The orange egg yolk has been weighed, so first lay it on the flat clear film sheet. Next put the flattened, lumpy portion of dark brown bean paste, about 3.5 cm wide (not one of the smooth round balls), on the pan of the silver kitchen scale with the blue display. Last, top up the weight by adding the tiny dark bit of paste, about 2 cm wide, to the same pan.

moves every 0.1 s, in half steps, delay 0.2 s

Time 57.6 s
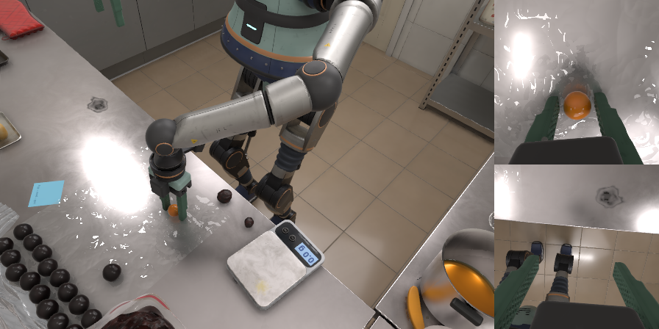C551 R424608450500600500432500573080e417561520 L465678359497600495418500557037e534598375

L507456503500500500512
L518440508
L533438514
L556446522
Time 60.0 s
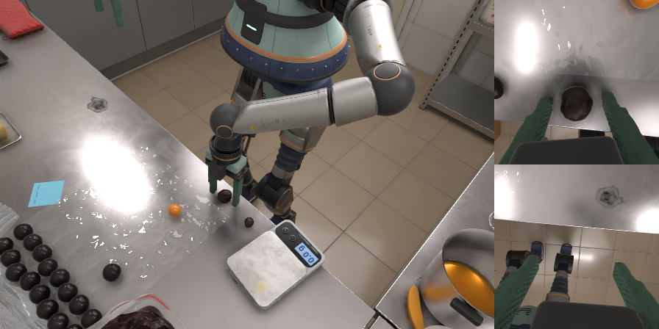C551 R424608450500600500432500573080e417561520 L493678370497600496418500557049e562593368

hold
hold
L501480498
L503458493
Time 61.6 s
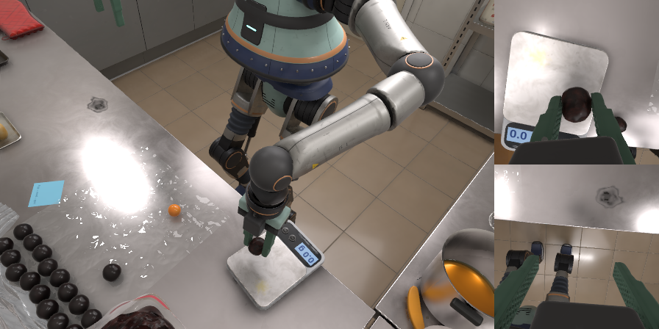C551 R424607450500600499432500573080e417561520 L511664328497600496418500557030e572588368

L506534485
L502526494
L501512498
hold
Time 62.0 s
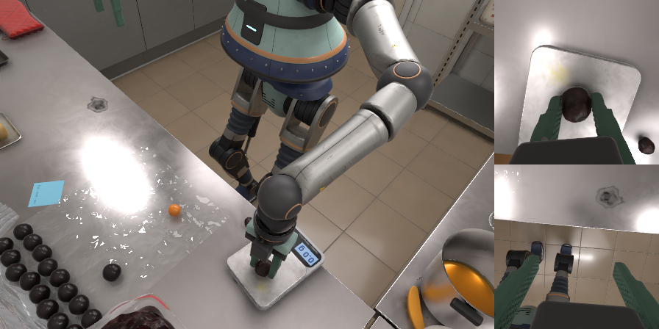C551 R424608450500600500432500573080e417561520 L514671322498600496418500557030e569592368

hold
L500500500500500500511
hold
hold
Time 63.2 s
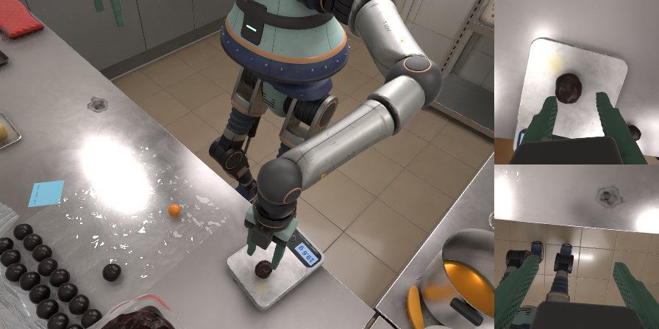C551 R424608450500600500432500573080e417561520 L513663326497600495416500554041e572590368

L484512593503486499500
L485522581503486499500
L489530556500486500500
L495530533500488500500
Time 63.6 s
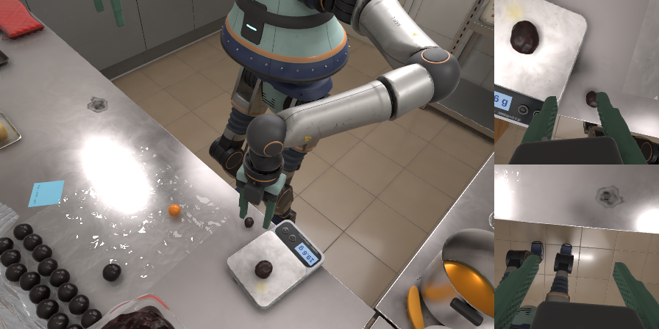C551 R424608450500600500432500573080e417561520 L510662346498600495410500544041e578586369

L498520514
hold
hold
hold
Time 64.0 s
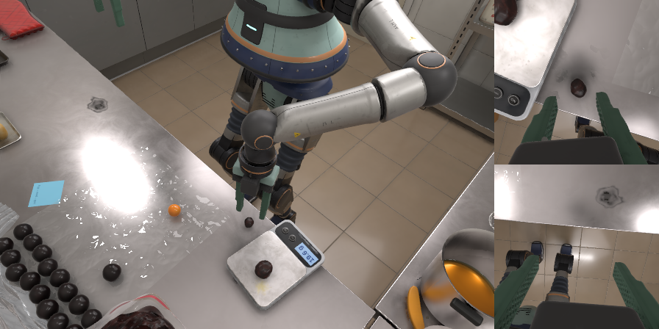C551 R424608450500600500432500573080e417561520 L508666352498600495408500538041e577588369

L498516499
L496534498
L496544498
L499542497
L499532497
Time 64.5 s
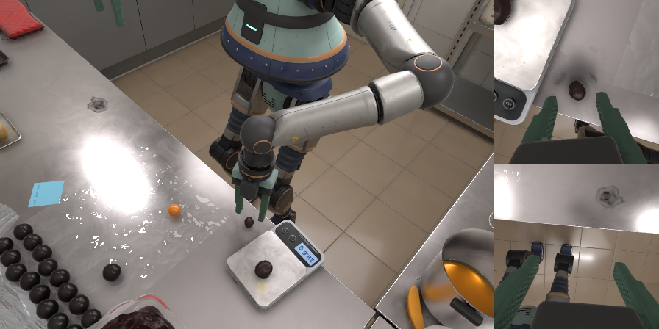C551 R424608450500600500432500573080e417561520 L508670352498600495408500538041e576590368

L498524499500500500476
L500514500
hold
hold
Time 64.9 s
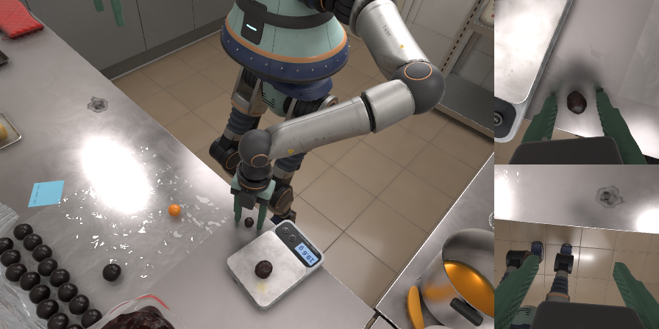C551 R424608450500600500432500573080e417561520 L508677352498600495408500538041e574593368

L500500500
hold
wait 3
L500482500e506488501
L502460496e511476500
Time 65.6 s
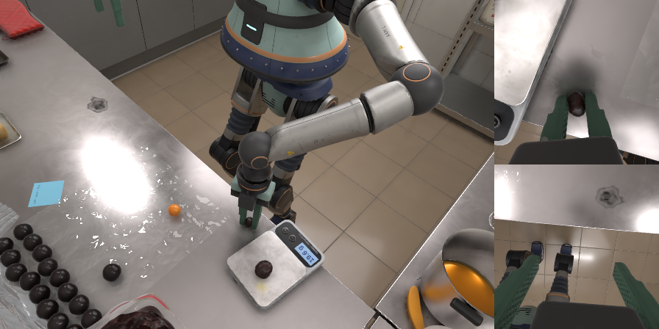C551 R424608450500600500432500573080e417561520 L508678352498600495408500538018e574593368

L507440488
L515430474500500500500
L527442451
L536466431
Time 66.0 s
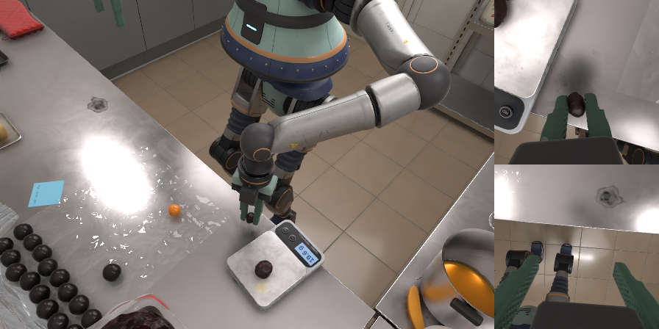C551 R424608451500600500432500573080e417561520 L508671351498600495408500538018e576589368

L537496429
L529520441
L521536461
L511542479
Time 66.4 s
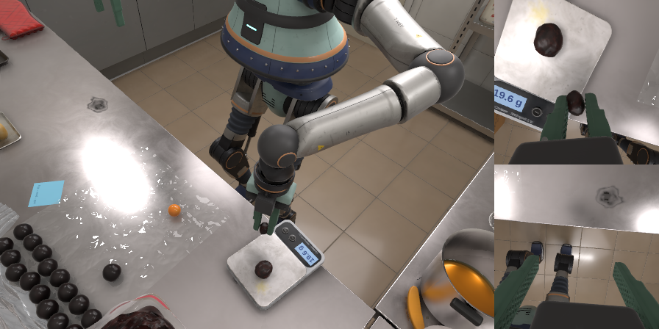C551 R424608450500600500432500573080e417561520 L515663338498600495408500538018e580588369

L504536491
L501524498e494502499
L500512500
hold
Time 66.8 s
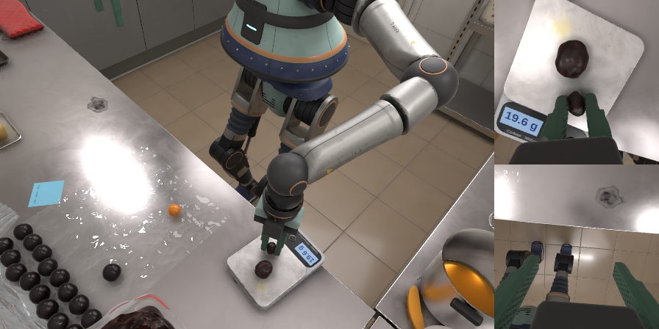C551 R424608450500600500432500573080e417561520 L518671332498600495408500538018e579591369

hold
hold
L500500500500500500511
hold
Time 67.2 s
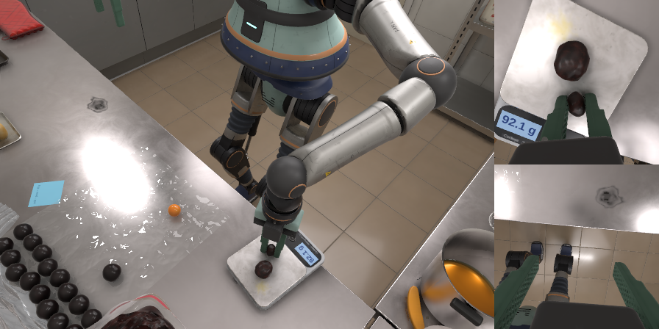C551 R424608450500600500432500573080e417560521 L518672332498600495408500538018e578590369

hold
hold
L500496500500500500510
L501480503
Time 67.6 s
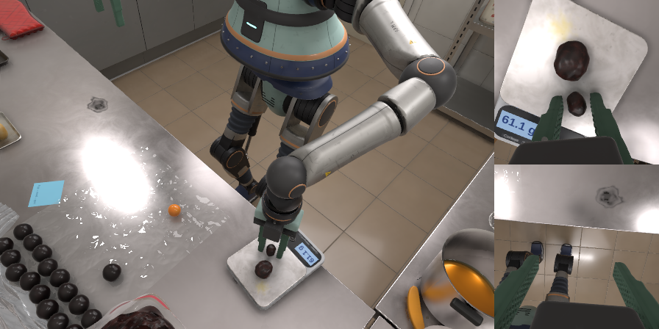C551 R424608450500600500432500573080e417560521 L518672332498600495408500538029e578590369

L503458508500500500512
L508434521
L516420535500500500513
L524418547
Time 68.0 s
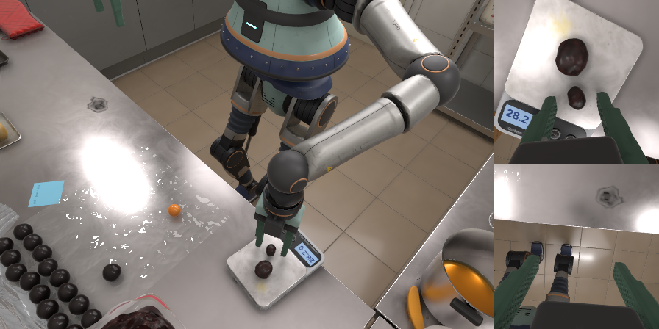C551 R424608450500600500432500573080e417560521 L519668333498600495408500538047e580589369

L525424554
L519436543
L511452526
L505474513
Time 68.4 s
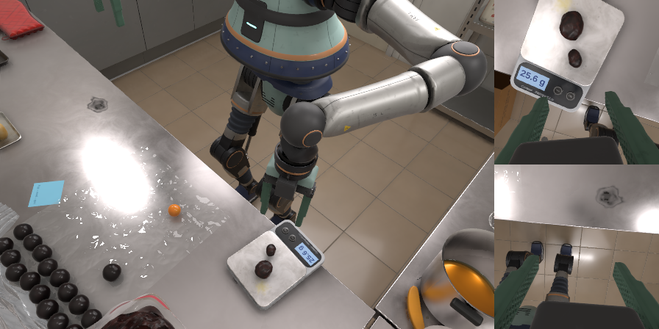C551 R424608450500600500432500573080e417560521 L523650342498600494408500538060e590585372

hold
hold
hold
hold
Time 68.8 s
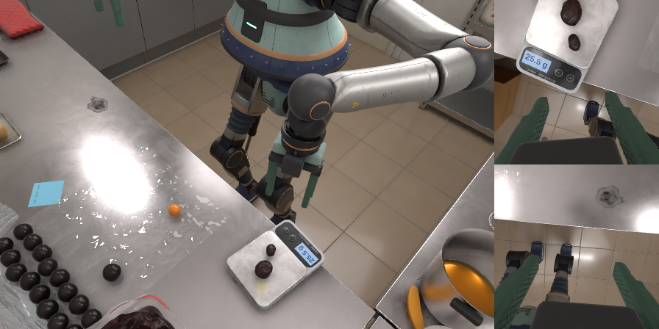C551 R424608450500600500432500573080e417560521 L524643346498600495408500538060e593583373

L500500500
hold
hold
hold
